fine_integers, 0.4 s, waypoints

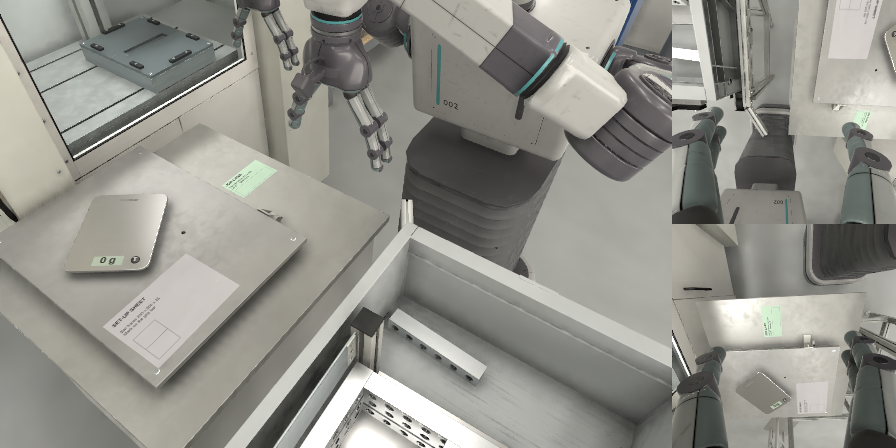R 334 -420 1054, 0 0 -100, 0 100 0, 126, tips 0 -75 146, 12 74 147, -12 74 147. L 563 -72 1123, 0 0 -100, 0 -100 0, 126, tips 0 75 145, 12 -74 147, -12 -74 147. Camera 1008 244 1529, -56 -40 -73, -58 81 0
33434,-41968,105354,7,-31398,-29,12610,0,-7487,14559,1151,7360,14675,-1152,7361,14675,56295,-7244,112264,-31406,-27,15,12610,0,7492,14549,1152,-7383,14659,-1151,-7383,14659

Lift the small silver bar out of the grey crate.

33454,-41948,105374,-1,-31402,-24,12610,0,-7487,14560,1152,7360,14675,-1151,7360,14675,57643,-4438,112083,-31452,2806,234,10078,0,5900,14585,1151,-5659,14701,-1152,-5659,14701
